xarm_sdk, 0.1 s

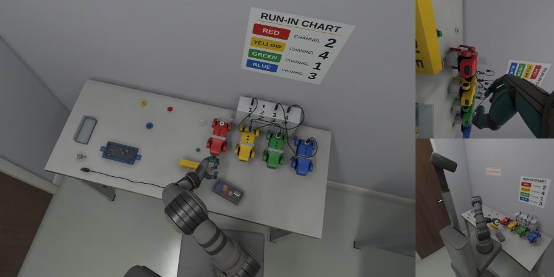R 401 80 130, 16 -80 -57, 94 -6 34, 13, tips 14 21 90, 14 58 91, 5 37 62. Base. Camera 61 87 1245, 38 4 -92, 10 -100 0
arm.set_servo_cartesian([401.5, 80.1, 130.1, 149.2, 48.1, 62.3])
arm.set_gripper_position(141)
arm.move_thumb(13.8, 21.4, 90.4)
arm.move_index(14.3, 58.0, 91.3)
arm.move_middle(5.2, 36.8, 62.4)
base.move(0.0, 0.0, 0.0)

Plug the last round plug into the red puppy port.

arm.set_servo_cartesian([355.2, 122.0, 100.2, 161.0, 43.6, 71.3])
arm.set_gripper_position(142)
arm.move_index(13.5, 58.2, 91.4)
arm.move_middle(5.2, 36.7, 62.0)
